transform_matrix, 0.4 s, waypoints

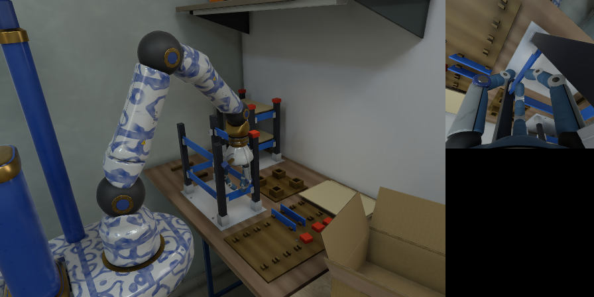R 441 61 121, -1 0 -100, 0 100 0, 20, tips 0 -18 147, 15 9 146, -16 9 146. Base. Camera -59 -692 649, 47 79 -40, 84 -53 -7
matrix: -1.000 -0.003 -0.012 0.441 -0.003 1.000 0.003 0.061 0.012 0.004 -1.000 0.121; gripper: 0.020; thumb: 0.000 -0.018 0.147; index: 0.015 0.009 0.146; middle: -0.016 0.009 0.146
base: 0.000 0.000 0.000

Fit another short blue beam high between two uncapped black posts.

matrix: -0.980 0.199 -0.015 0.458 0.199 0.980 0.000 0.004 0.015 -0.003 -1.000 0.128; gripper: 0.022; thumb: 0.000 -0.020 0.146; index: 0.016 0.009 0.146; middle: -0.017 0.010 0.146
